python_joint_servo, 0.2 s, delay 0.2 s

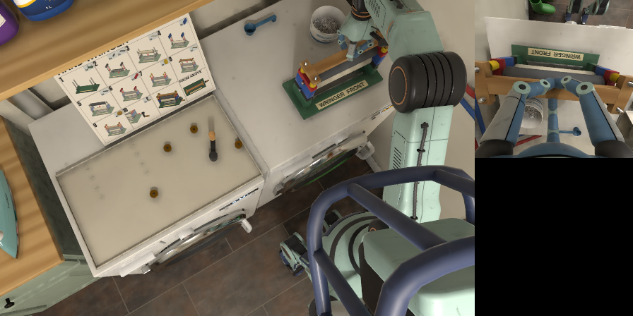R joints 25 33 74 -3 78 -88, 468 -250 199, -22 -1 -98, 44 89 -11, 17, tips 0 -5 144, 5 3 144, -34 17 145. Torso joints 286. Base. Camera 125 349 1125, 25 -15 -96, -51 -86 0
arm.servo_j([0.444, 0.572, 1.299, -0.050, 1.353, -1.537])
arm.gripper.move(0.017)
arm.move_thumb(0.000, -0.005, 0.144)
arm.move_index(0.005, 0.003, 0.144)
arm.move_middle(-0.034, 0.017, 0.145)
torso.move(0.286)
base.move(0.000, 0.000, 0.000)

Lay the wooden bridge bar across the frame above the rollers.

arm.servo_j([0.444, 0.569, 1.306, -0.047, 1.351, -1.523])
arm.gripper.move(0.014)
arm.move_thumb(0.000, 0.015, 0.130)
arm.move_index(-0.021, -0.012, 0.121)
arm.move_middle(-0.004, 0.003, 0.133)
